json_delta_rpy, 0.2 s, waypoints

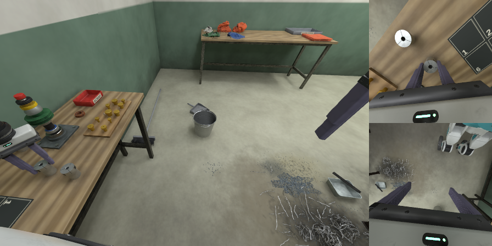R 399 -299 326, 0 0 -100, 0 100 0, 128. L 295 608 55, 0 0 -100, -87 49 0, 43. Base. Camera 150 17 540, 70 15 -70, 21 -98 0

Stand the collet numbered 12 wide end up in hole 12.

{"right": {"position": {"x": -0.5, "y": -1.3, "z": 0.7}}, "left": {"position": {"x": -0.9, "y": 0.9, "z": 30.4}, "rotation": {"roll": 0.4, "pitch": -0.1, "yaw": -0.1}, "grip": 0.26}, "base": {"forward": -0.5, "left": -0.1, "turn_left": 0.0}}
